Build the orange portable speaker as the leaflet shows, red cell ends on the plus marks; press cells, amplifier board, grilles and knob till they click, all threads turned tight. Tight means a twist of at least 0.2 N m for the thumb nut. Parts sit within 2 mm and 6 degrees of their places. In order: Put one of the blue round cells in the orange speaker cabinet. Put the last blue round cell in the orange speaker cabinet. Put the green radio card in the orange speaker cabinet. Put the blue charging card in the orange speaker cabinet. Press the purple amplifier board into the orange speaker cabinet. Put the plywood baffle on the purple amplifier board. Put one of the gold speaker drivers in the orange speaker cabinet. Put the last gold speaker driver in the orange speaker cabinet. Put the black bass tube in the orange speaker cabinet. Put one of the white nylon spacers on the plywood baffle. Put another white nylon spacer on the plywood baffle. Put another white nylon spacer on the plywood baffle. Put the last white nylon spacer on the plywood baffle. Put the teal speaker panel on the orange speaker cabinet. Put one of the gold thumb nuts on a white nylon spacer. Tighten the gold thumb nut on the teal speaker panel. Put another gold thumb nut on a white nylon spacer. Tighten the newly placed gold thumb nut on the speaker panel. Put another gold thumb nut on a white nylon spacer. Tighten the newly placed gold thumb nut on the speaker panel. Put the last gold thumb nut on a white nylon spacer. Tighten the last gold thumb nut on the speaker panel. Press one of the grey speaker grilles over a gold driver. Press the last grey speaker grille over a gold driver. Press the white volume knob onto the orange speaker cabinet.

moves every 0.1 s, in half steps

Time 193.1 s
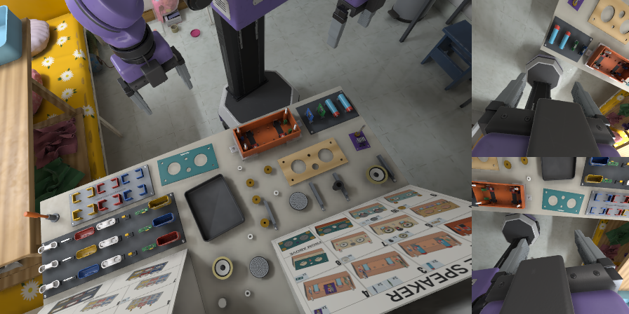C568 R452603326500600500419500442094e488532400 L558615376500600500419500442094e605556446

hold
B500500498
B500500492
B500500483
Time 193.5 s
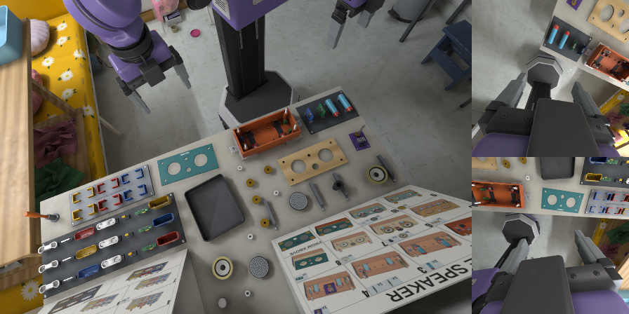C568 R450602327500600500418500443094e488532401 L557615375500600500418500443094e604556445

B500500474
R496500501 B500500465
L498500500 B500500458
L498500500 B500500451
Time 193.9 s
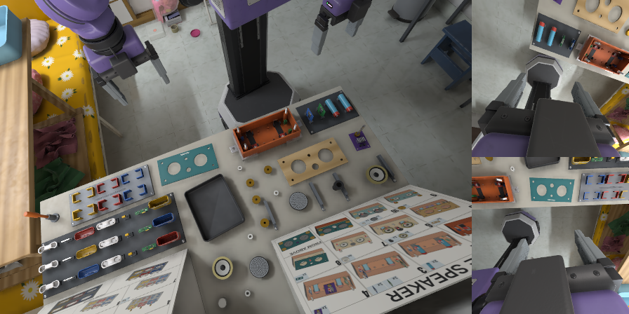C568 R435602334500600500412500452094e482532402 L547615369500600500412500452094e602556435

B500500444
B500500438
B500500432
R498500502 L498500500 B500500428
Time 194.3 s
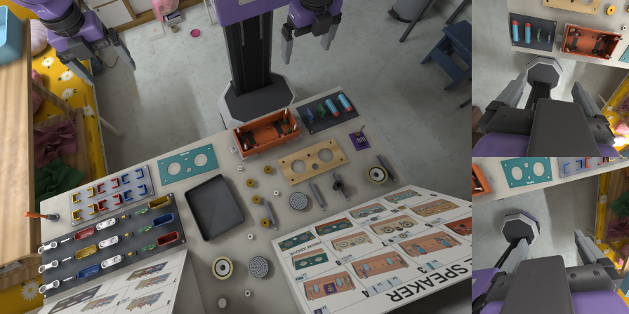C568 R411602349500600500405500470094e471532407 L528615362500600500405500470094e595556417

B500500423
B500500420
B500500418
B500500417
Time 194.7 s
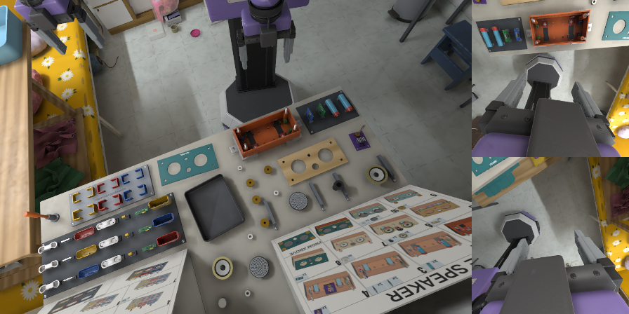C568 R386603373500600500400500493094e458532415 L503615358500600500400500493094e581556397

L500498502 B500500416
B500500416
B500500417
B500500419
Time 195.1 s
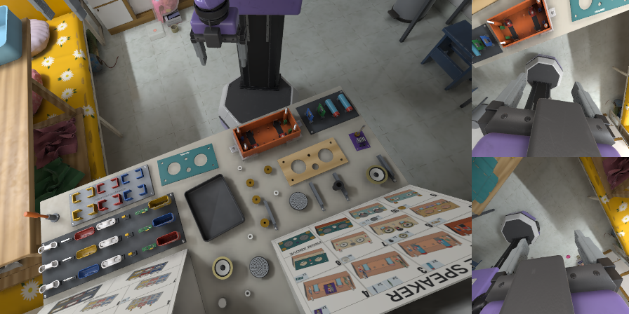C568 R367603404500600500402500518094e447532427 L477615361500600500402500518094e562556379

L500500500 B500500422
B500500426
B500500431
B500500436
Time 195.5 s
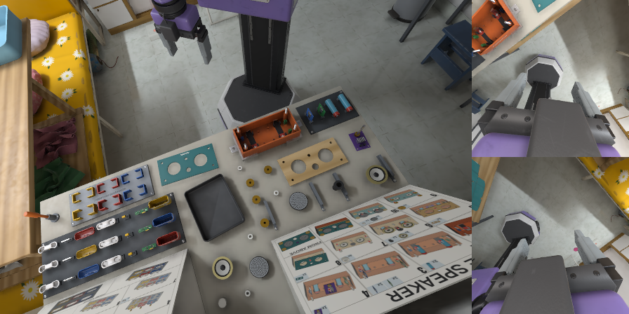C568 R357603435500600500408500539094e440532440 L455615369500600500408500539094e541556368

L502500500 B500500442
B500500448
R500500498 B500500456
L502500498 B500500464
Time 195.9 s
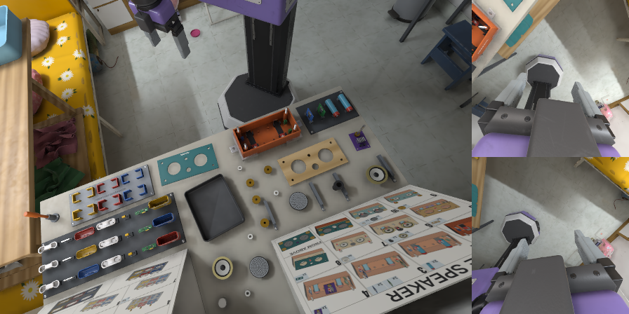C568 R354603456500600500414500552094e437532450 L442615377500600500414500552094e526556363

B500500472
B500500480
B500500488
R501500496 L502500498 B502500496
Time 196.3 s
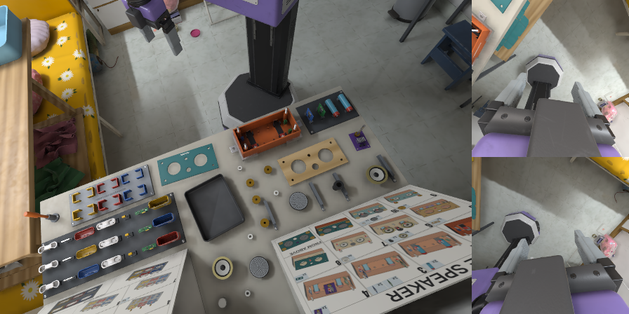C568 R354603464500600500417500556094e436532454 L437615380500600500417500556094e519556361

B511500500
B525500500
B539500499
R494504490 B550500499
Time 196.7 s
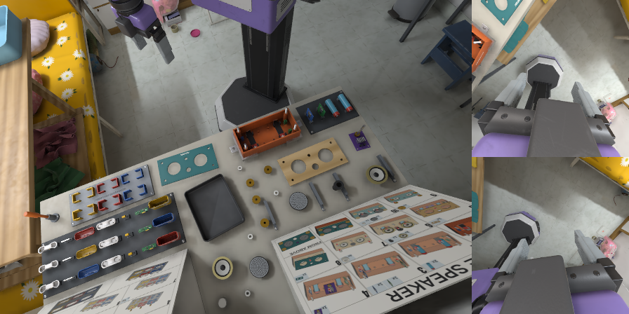C568 R348602454500600500417500556094e431532446 L431615370500600500417500556094e514556353

B557500499
B560500499
B559500499
B554500498
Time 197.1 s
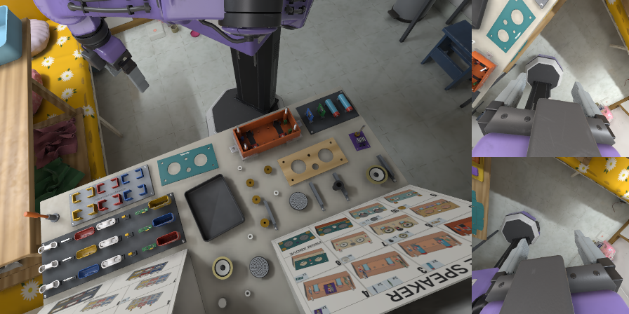C568 R333603433500600500418500557094e417532426 L416615349500600500417500557094e500556333

B545500498
B532500499
B518500500
B506500502
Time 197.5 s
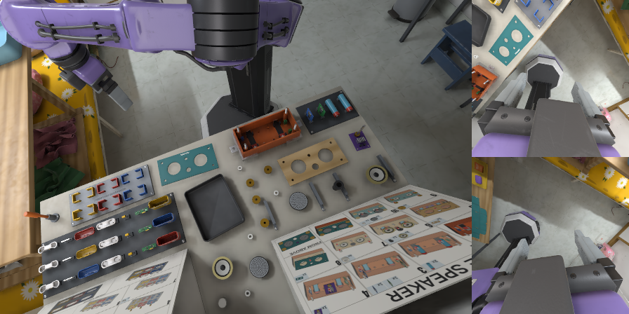C568 R326603423500600500418500557094e409532414 L409616339500600500418500557094e491556321

B500500508
B499500516
B499500526
R499500494 B500500534
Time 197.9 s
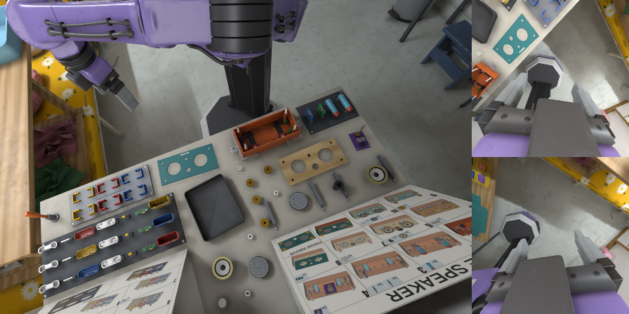C568 R327603416500600500415500552094e409532412 L414615337500600500415500552094e495556321

L503500497 B500500542
R502498498 B500500549
B500500557
B500500563
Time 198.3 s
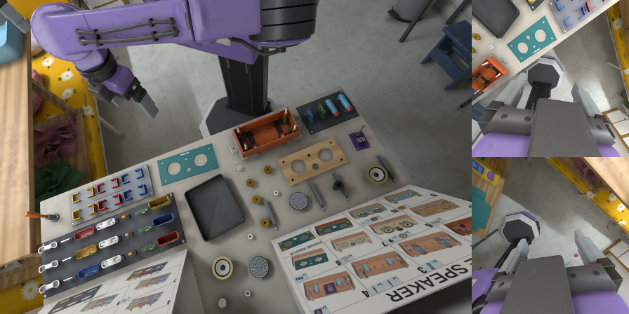C568 R330603393500600500408500539094e412532403 L428615329500600500408500539094e510556325

R501500496 B500500568
B500500573
B500500577
B500500580
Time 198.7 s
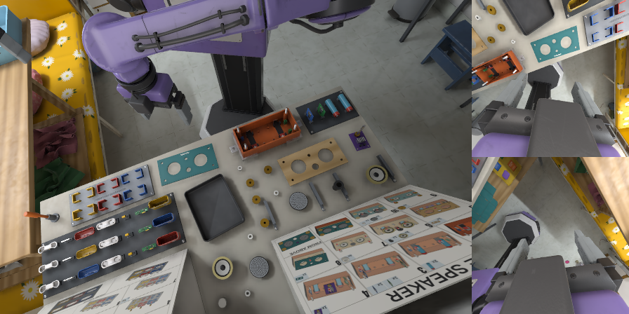C568 R340603362500600500402500517094e418533390 L450615321500600500402500517094e530556335

L502500500 B500500582
B500500584
B500500584
B500500584
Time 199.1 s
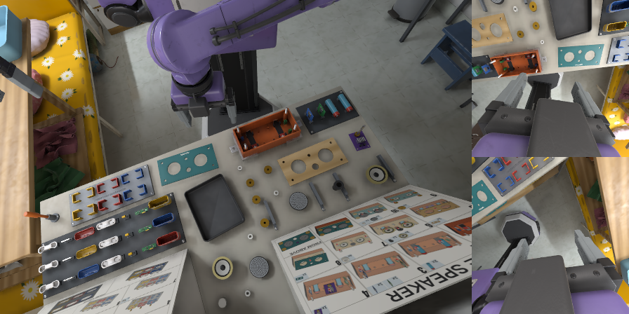C568 R360603331500600500400500493094e428533377 L477615318500600500400500493094e550556352

B500500582
B500500580
B500500576
B500500572
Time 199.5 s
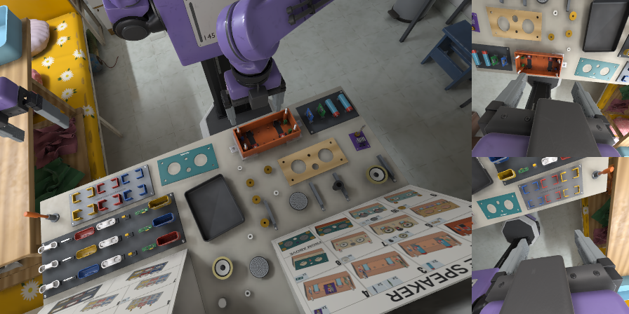C568 R384603308500600500405500470094e440533368 L501615322500600500405500470094e565556372

B500500567
B500500562
B500500555
B500500548
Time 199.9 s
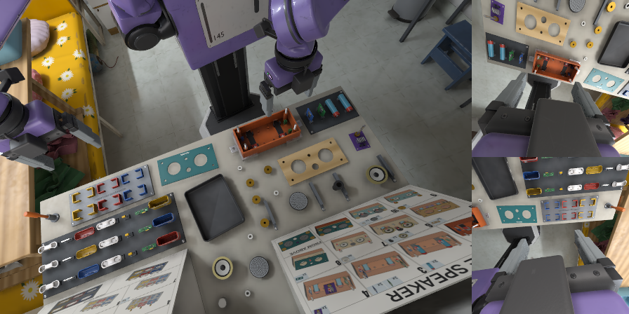C568 R407603294500600500412500453094e451533363 L519615328500600500412500453094e573556390

R498500502 L498498500 B500500540
B500500532
B500500524
R498500502 L498500500 B500500516
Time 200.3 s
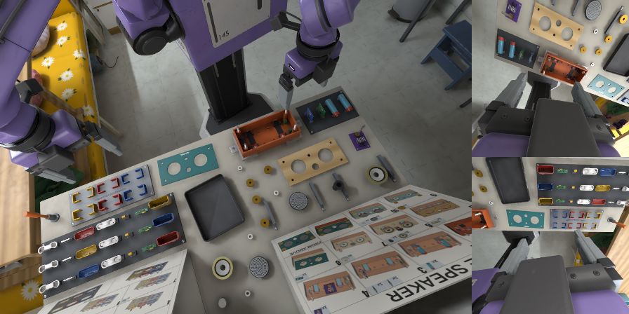C568 R418603288500600500416500446094e458533361 L527615333500600500416500446094e576556400

R496500501 L498500500
hold
hold
L498500500
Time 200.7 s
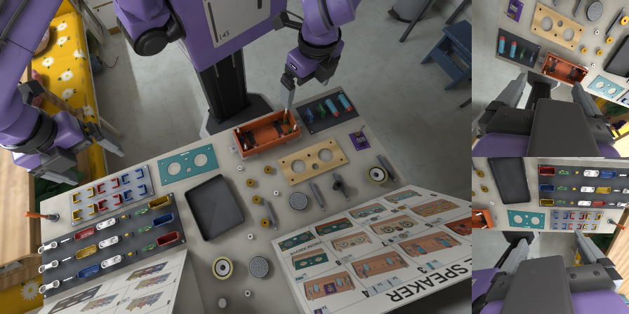C568 R419603288500600500416500445094e458532361 L527615333500600500416500445094e576556401

hold
hold
L512512509500502500460
L527528518500504500460
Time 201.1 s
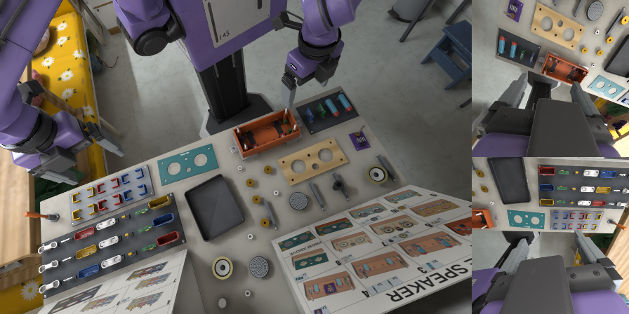C568 R418603288500600500416500445094e458532361 L528616333500600500416500446073e576556401

L548552532500508500460
L566570542500512500474
L577584550500514500500
L582592554500516500500
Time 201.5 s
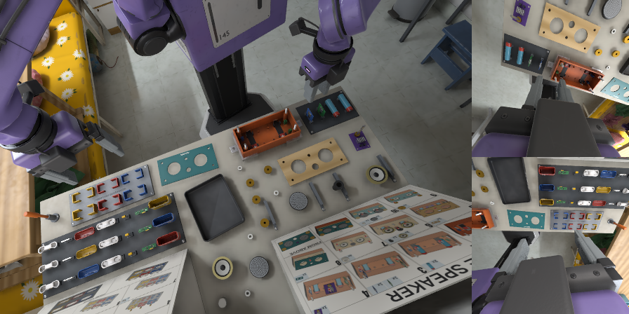C568 R419603288500600500416500445094e458532361 L538627340500600500413500451031e585560407

L584594556500516500500
L583594558502516500500
L583594558502516500500
L582592556502516500500
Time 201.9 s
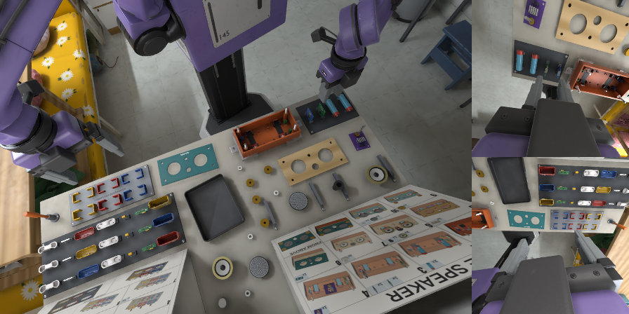C568 R419603288500600500416500445094e458532361 L551642348500600500409500459031e594567416

L573592550500514500500
L559588540500512500500
L537576527
L521560515
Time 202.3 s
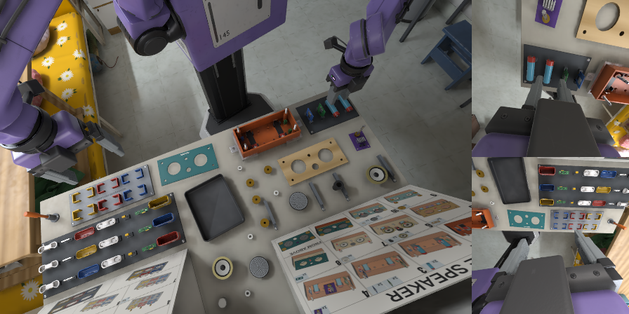C568 R419602288500600500416500445094e458532361 L560655354499600500407499464031e600573423

L509538506
hold
hold
hold
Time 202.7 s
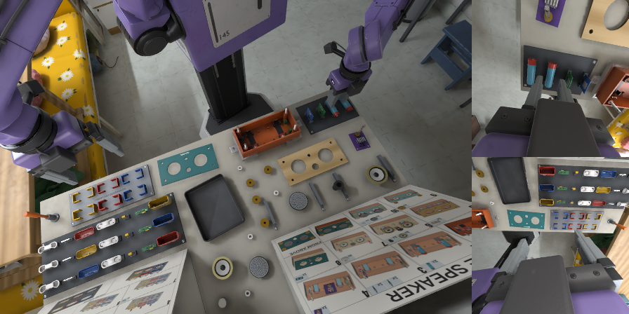C568 R419603288500600500416500445094e458532361 L561658355500600500407500464031e600575423

hold
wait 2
L500512502
L500526502
L500544502
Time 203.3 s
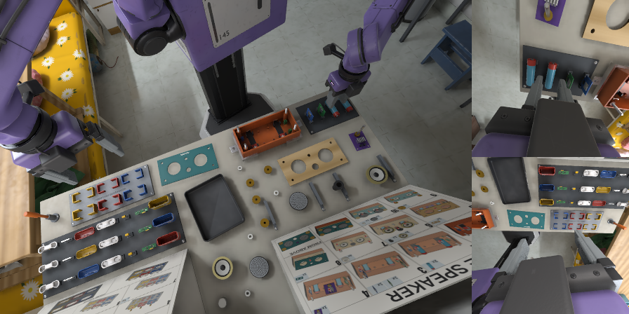C568 R419603288500600500416500445094e458532361 L561661355500600500407500464031e601576423

L500552500
L498548500
L498540502
L500524500498500498500
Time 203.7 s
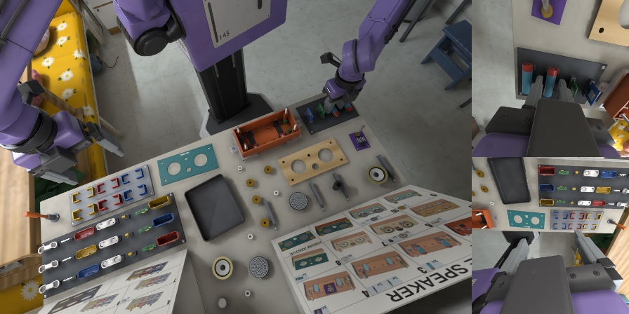C568 R419603288500600500416500445094e458532361 L561668355500600500407500464031e601579420

hold
L500504500
L500502500500500500500
hold
L500500500500500500468
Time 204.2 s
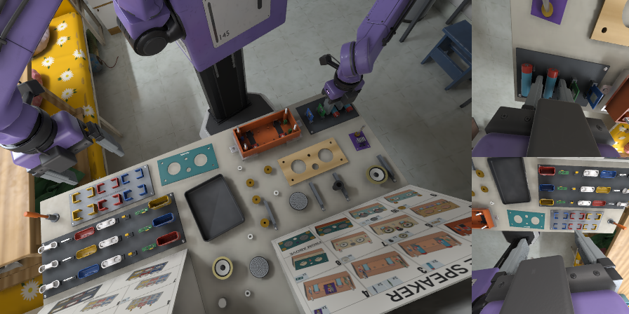C568 R419603288500600500416500445094e458532361 L561669355500600500407500464031e601579420

hold
hold
hold
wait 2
L500480500
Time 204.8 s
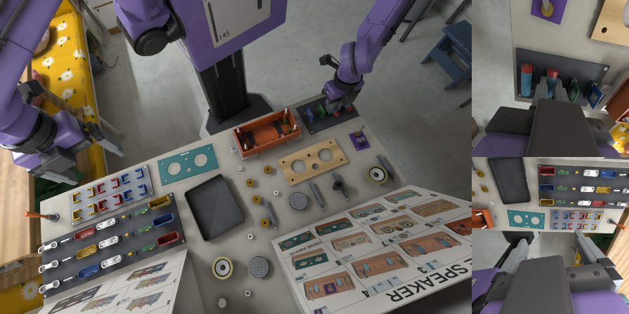C568 R419603288500600500416500445094e458532361 L561669355500600500407500464016e601579420

L500456500
L494424499
L485404494
L462402485
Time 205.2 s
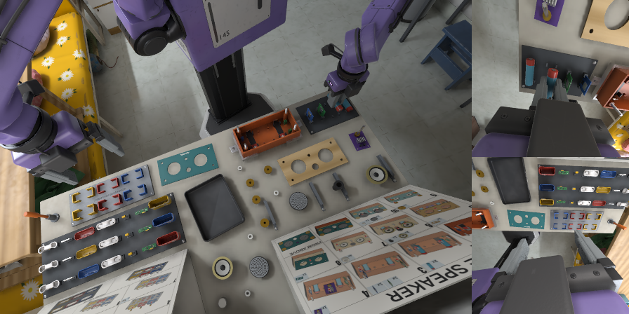C568 R419602288500600500416500445094e458532361 L560658354500600499407500464016e600575422

L436414475
L410436465
L389454456
L378464451
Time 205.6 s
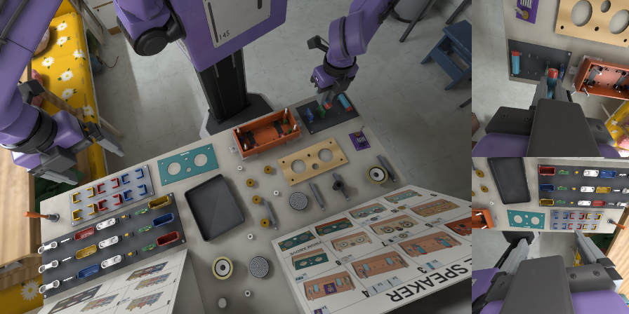C568 R419603288500600500416500445094e458532361 L546647349501600500407501464016e595569415

L372470450
L372478450
L378490451
L394522459
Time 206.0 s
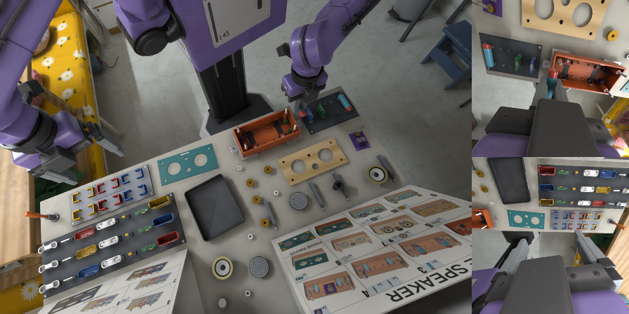C568 R418603288500600500416500445094e458532361 L527644341501600501407501464016e584567400

L415554466
L445584479
L472596489
L489588495
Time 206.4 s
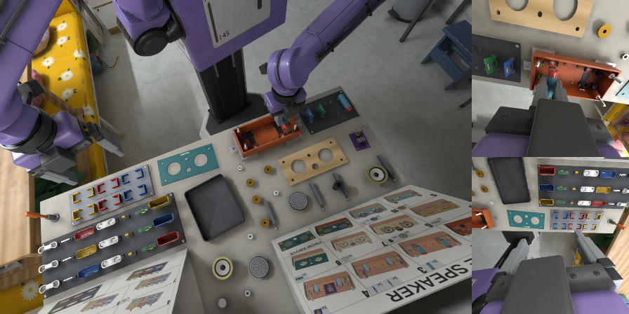C568 R418603288500600500416500445094e458532361 L518656338501600500407501464016e577572390

L496570499
L500542500
L500522500
L500508500
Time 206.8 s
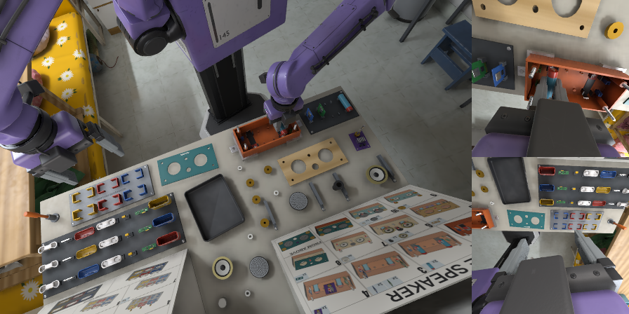C568 R419603288500600500416500445094e458532361 L518663338500600500407500464016e577577388

hold
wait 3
L500502500
L500506500500502502500
L500510500
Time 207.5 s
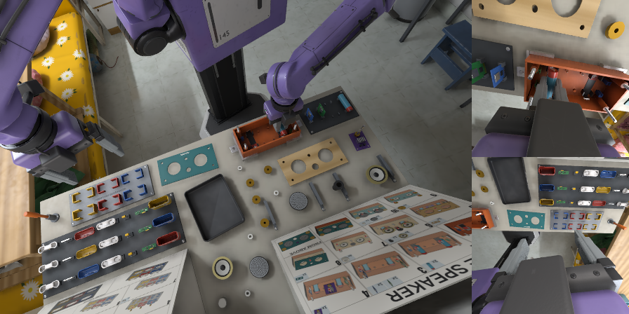C568 R418603288500600500416500445094e458532361 L518664338500600500406500465016e577577388

L500512500
L500514500
L500514500
L500514500
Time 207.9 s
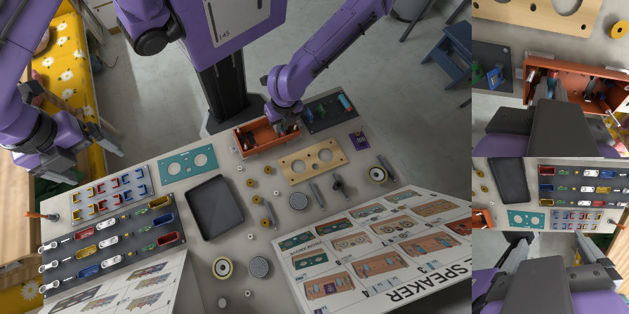C568 R419603288500600500416500445094e458532361 L518666337500600500406500465016e577579388

L500514500
L500514500
L500514500
L500518500
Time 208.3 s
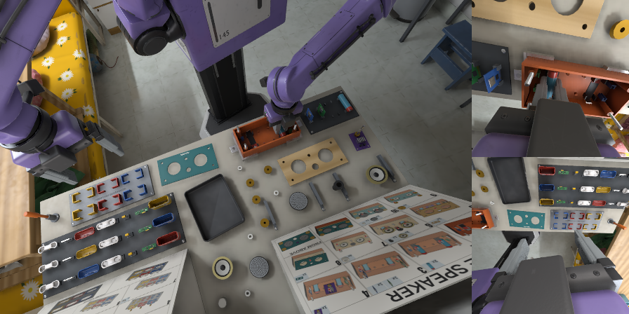C568 R418602288500600500416500445094e458532361 L518667337500600499406499465016e577579387

L500520500
L500522500
L500522500
L500520500
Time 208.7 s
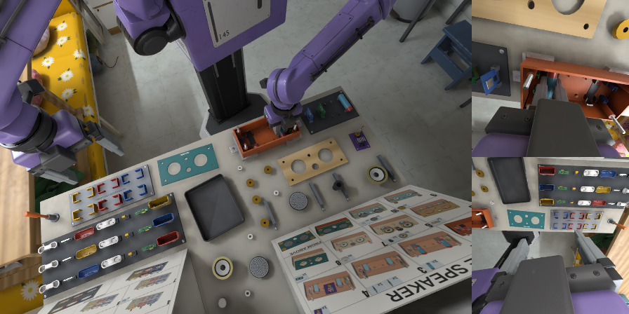C568 R418602288500600500416500445094e458532361 L518669337500600500406499465016e577580387

hold
L500500498
L500500500
hold
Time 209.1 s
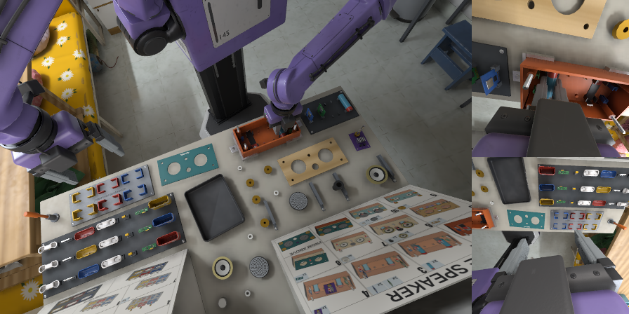C568 R419603288500600500416500445094e458532361 L518669337500600500406500465016e577580387

hold
hold
hold
L500500500500500500510
L500500500500500500509
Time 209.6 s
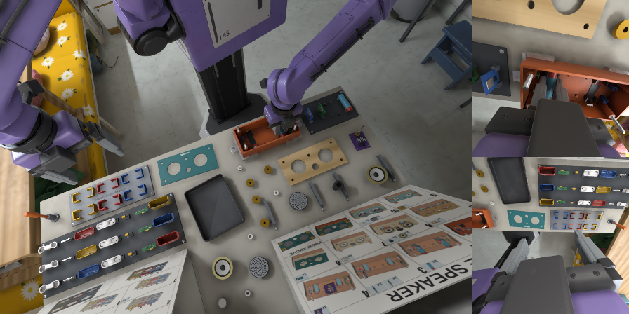C568 R419602288500600500416500445094e458532361 L518669337500600500406500465026e577580387

hold
hold
L500494500
L500472500
L500444500
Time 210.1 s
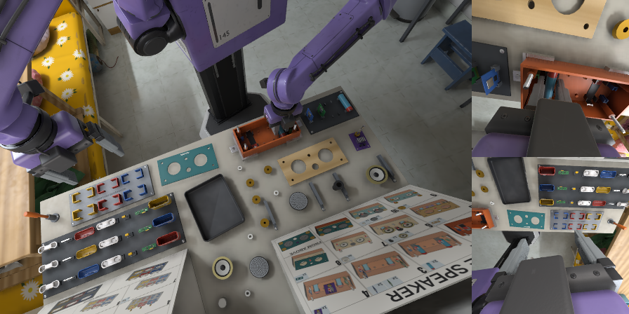C568 R419603288500600500416500445094e458532361 L518668337500600500406500465025e577580387

L502406500
L507386504
L524384512
L548406521
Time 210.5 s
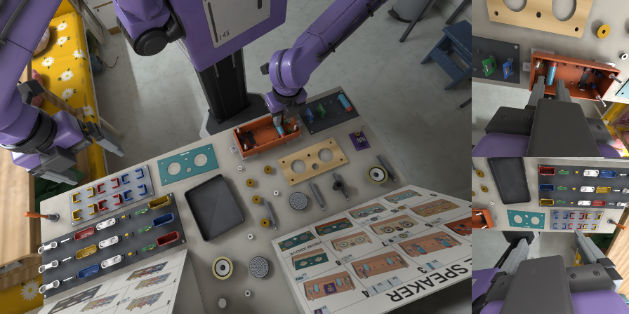C568 R418603288500600500416500445094e458532361 L519652338500600499406499465025e578572392

L579442532
L605476543502500498507
L624500549
L633514553
